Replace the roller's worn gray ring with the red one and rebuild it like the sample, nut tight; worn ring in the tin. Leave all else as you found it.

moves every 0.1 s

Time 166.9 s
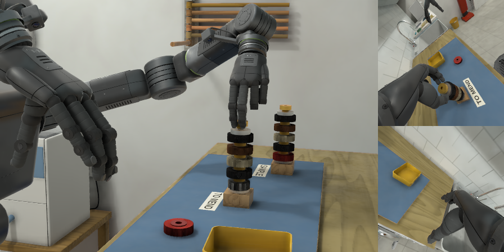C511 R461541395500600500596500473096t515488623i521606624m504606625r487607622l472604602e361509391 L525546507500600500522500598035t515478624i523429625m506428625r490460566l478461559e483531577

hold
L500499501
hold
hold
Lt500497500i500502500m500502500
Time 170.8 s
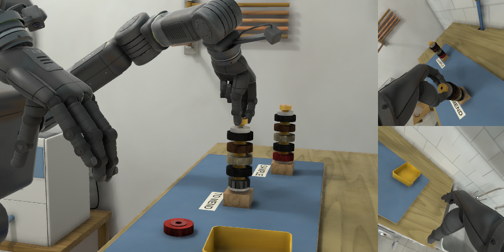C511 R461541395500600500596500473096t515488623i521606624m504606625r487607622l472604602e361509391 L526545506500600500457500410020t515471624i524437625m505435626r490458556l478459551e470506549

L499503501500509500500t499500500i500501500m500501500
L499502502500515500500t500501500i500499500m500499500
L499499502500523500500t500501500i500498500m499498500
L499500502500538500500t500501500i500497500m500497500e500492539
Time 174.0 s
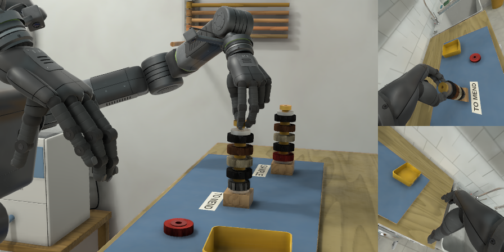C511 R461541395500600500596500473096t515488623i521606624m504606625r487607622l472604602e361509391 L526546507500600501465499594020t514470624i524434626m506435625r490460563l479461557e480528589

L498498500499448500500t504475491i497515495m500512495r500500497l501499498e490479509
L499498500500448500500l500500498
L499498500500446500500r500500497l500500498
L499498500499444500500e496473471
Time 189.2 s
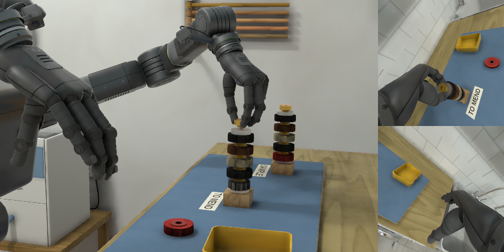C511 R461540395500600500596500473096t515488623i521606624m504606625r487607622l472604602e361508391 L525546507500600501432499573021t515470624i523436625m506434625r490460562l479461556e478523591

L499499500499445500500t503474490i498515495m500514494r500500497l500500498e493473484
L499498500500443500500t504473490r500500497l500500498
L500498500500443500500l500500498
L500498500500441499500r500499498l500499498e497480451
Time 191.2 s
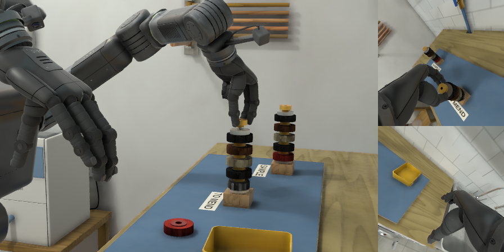C511 R461541395500600500596500473096t515488623i521606624m504606625r487607622l472604602e361509391 L525545506500600500437500422024t515473625i524435625m507432625r490458556l478459551e470503555

L499500502500551500500t499502500i500497500m500497500
L499499502500558500500t499506500i500495500m500495500r500501504l500500502
L499498502499559500500i500495500l500501503e504512555
L499500502499558501500t500503500m500499500r500503504l501502506
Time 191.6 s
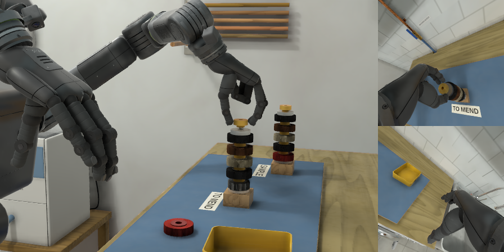C511 R461541395500600500596500473096t515488623i521606624m504606625r487607622l472604602e362509391 L525545507500600501400500494034t515478624i524430625m507427625r490459559l478459553e471505579

L498500501500558501500r500501505e506525541
L499500501500556500500l500500503
L500499501499553500500r500499503l500500502
L500500501499552500500r500500502l500500502e516539505
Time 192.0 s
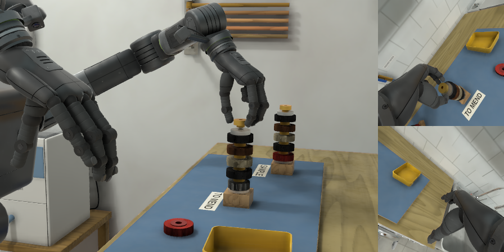C511 R461541395500600500596500473096t515488623i521606624m504606625r487607622l472604602e362509391 L525545507500600501429499570035t515478624i524428625m507428625r490460564l479460558e474516592

Re500501500 L500499502499552500500r500500502e521543488
L501500503500553501500
L500500502500556501500
L499499500499546500500
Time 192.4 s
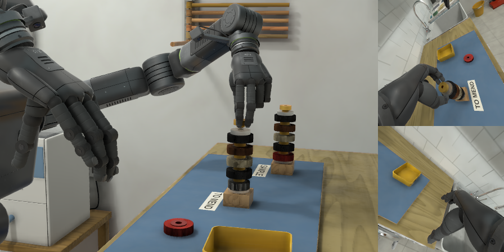C511 R462541395500600500596500473096t515488623i521606624m504606625r487607622l472604602e362509391 L526545507499600500501500600035t515478624i524428625m507428625r490460566l479461559e482530582

L498500500499523499500
hold
hold
L500498502501500500500
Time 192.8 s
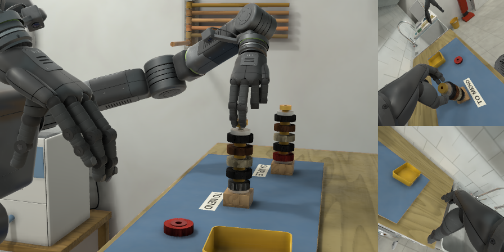C511 R461541395500600500596500473096t515488623i521606624m504606625r487607622l472604602e361509391 L525546507500600500522500598035t515478624i524428625m507428625r490460566l479461559e483530577

hold
L499499500
hold
Lt500497500i500501500m500502500
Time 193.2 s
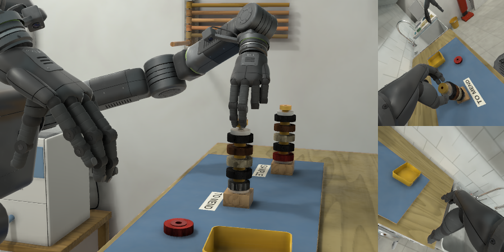C511 R461541394500600500596500473096t515488623i521606624m504606625r487607622l472604602e362509391 L525545507500600501522499598035t515478624i524428625m507428625r490460566l479461559e483530576

L499499502499499500500t500495500i500507500m500505500
L500499501499498500500t500495500i500509500
L500499501500498500500t500495500i500504500m500505500
L499499501500498500500t500499500i499499500m500505500
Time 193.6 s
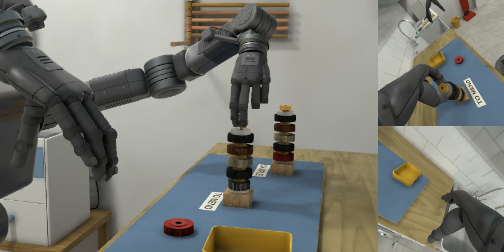C511 R461541395500600500596500473096t515488623i521606624m504606625r487607622l472604602e362509391 L526545507500600500520500598025t515474625i524434625m507433625r490460566l479461559e483530577

L499499501500497499500t501491498i499504499m499503499r500500499
L499499502500495500500t502481494i498510497m499508496r500500497l500500498
L499499502500487500500t502479493i499511497m499508496l501500497
L499499501500478500500t502482495r500500497
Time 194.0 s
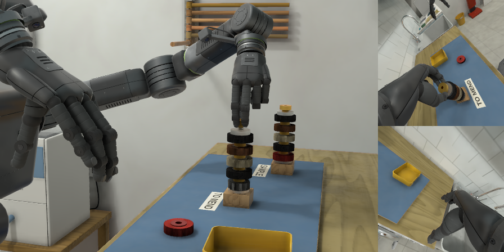C511 R461541395500600500596500473096t515488623i521606624m504606625r487607622l472604602e362509391 L526546507500600500509500600021t514471624i524435625m506435625r490460563l479460557e482530580

L499498502500465500500t503482494i499511497m500508497r500500497l501499498e493493527
L499498502500454500500t503481494m500509497r500500497l500500498
L498498501499449499500t504478493i498512497r500500497l500500498
L498499500499449499500t504476492i497514496m500511496r500500497l500500498
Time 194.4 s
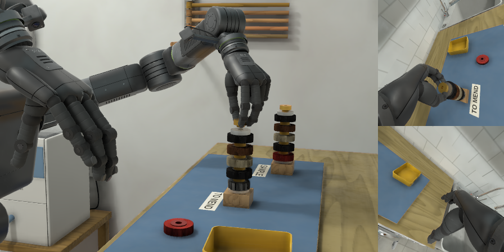C511 R461541395500600500596500473096t515488623i521606624m504606625r487607622l472604602e361509391 L525546507500600501449500586020t514471624i525435625m506436625r490460560l479460555e479526591

L499499500499447500500t504474490i497515495m500512495l500499498e491473497
L499499500500446501500r500499498l500499498
L499499500500444501500l500499498
L499499500500442500500
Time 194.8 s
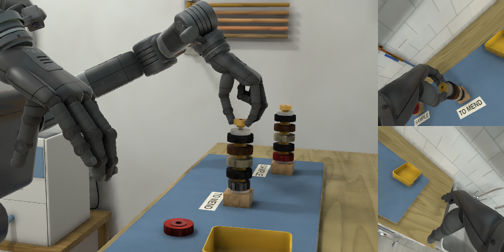C511 R461541395500600500596500473096t515488623i521606624m504606625r487607622l472604602e362509391 L525546507500600500403500522020t514471624i524435625m506436625r490459558l478459552e476515585

L500498500500441500500r499499499l500499499e497479450
L500497500500441500500
L499496500500440500500e491485439
L499496501500440500500t505474490r500498499e485485434
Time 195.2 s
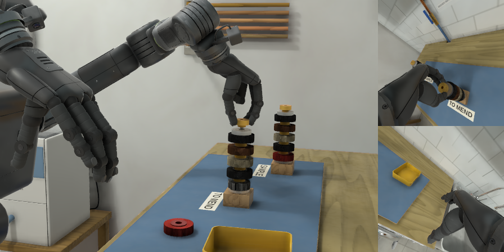C511 R461541394500600500596500473096t515488623i521606624m504606625r487607622l472604602e362509391 L526545506500600500421500439020t514471624i524435625m506436625r490459557l478458551e474508563

L498495501500450500500e484491441
L498495501500472500500e490498465
L498497501
hold
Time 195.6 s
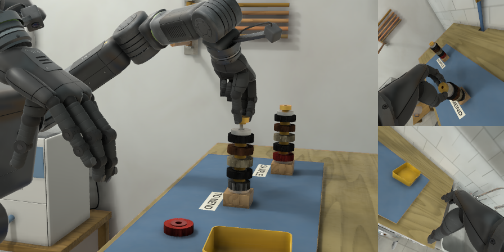C511 R461541394500600500596500473096t515488623i521606624m504606625r487607622l472604602e362509391 L526544506501600500457501410020t515471624i524435625m506436625r490457556l478458551e469505548

hold
hold
hold
hold
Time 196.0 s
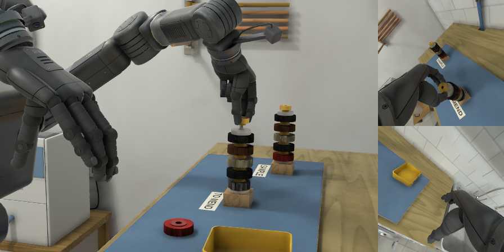C511 R461541395500600500596500473096t515488623i521606624m504606625r487607622l472604602e362509391 L526544506500600500457500410020t515471624i524435625m506436625r490457556l478458551e469505548

hold
L499487504
L499477509499502500500t504477492i498514495m499509496
L498478522499514500500t503479493i498513496m499508497e494482531
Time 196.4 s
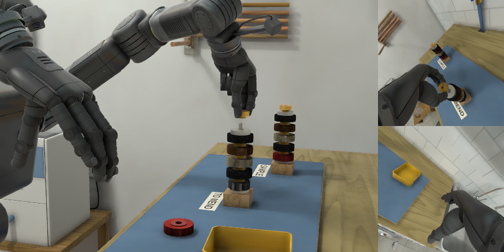C511 R461541394500600500596500473096t515488623i521606624m504606625r487607622l472604602e362509391 L526540508500600500456500410020t515471624i524435625m506436625r490457556l478458551e468504548

L497487536500527500500t503481494i498512496
L497494546500533500500t503482494m500507497
L497499547500534500500t502483495i498512497m500506498
L497505542500535500500i498511497e492506572
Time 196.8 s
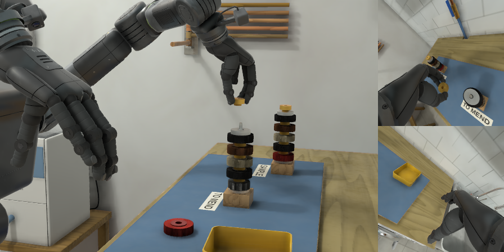C511 R461540395500600500596500473096t515488623i521606624m504606625r487607622l472604602e362509391 L525537525500600500421500439020t516471624i524435625m506436625r490457556l478458551e466499579

L497511535500534500500t502484495e491514565
L498519528500534500500e493523559
L498527521500535500500e495529551
L499534514500534500500e496531542
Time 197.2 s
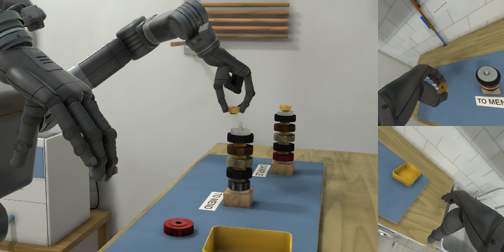C511 R461541395500600500596500473096t515488623i521606624m504606625r487607622l472604602e362509391 L524545537500600500401500488020t515471624i524435625m506436625r490457556l478458551e463507605

L499540508500534500500e498535535
L499544504500534500500t501485496m501505498e498534529
L499546502500535500500
L499547501500535500500
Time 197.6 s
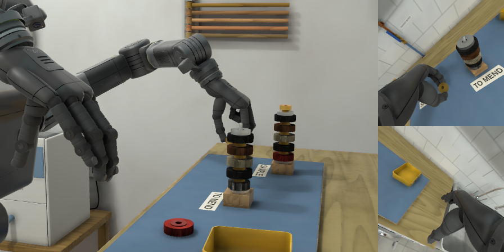C511 R461541395500600500596500473096t515488623i521606624m504606625r487607622l472604602e362509391 L524565539500600501408500539021t515471624i524435625m507436625r490457556l478458551e462522618

L499546501500534500500
L500542501499531500500
L500535500499525500500
L499523500500515500500e502510502
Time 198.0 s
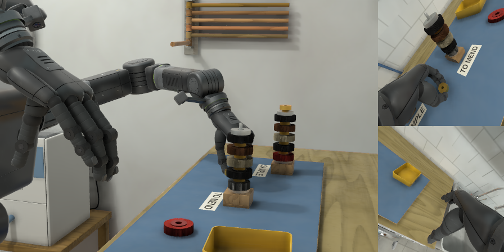C511 R461541395500600500596500473096t515488623i521606624m504606625r487607622l472604602e362509391 L524583539500600500435500576021t515472624i524435625m507436625r490457556l478458551e463534622

L499513500e501501500
L499505500500501500500e500501500
L499502501
L499501501
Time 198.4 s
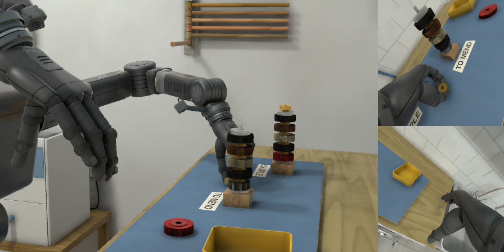C511 R461541395500600500596500473096t515488623i521606624m504606625r487607622l472604602e362509391 L524587539500600500439500579021t514472624i524435625m507436625r490457556l478458551e463535622

hold
hold
hold
R498498499
R496497498501501499500e496500500
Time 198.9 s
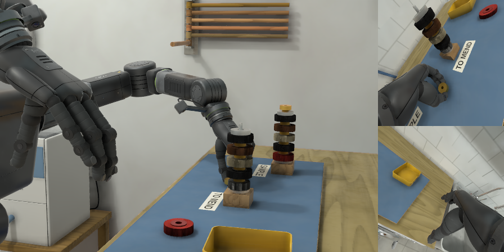C511 R461540394500600500596500473096t515488623i521606624m504606625r487607622l472604602e362509391 L524587539500600500438500579021t514472624i524435625m507436625r490457556l478458551e464535622

R495497496501501498500e493502500
R493496494501501498500e492505499
R491496492502501498500e491508497
R490495490503501497500e489510497
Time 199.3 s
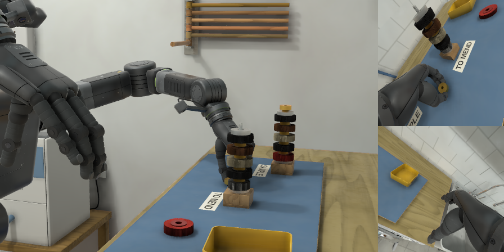C511 R458539391503600503596498471096t515488623i521606624m504606625r487607622l472604602e358511390 L524587539500600500438500579021t514472624i524435625m507436625r490457556l478458551e463535622

R489495490504501496500e488512497 Lt503484496
R488495490504502496500e487514496
R488495489504501495500e487515496
R489496490505500495500e487518495
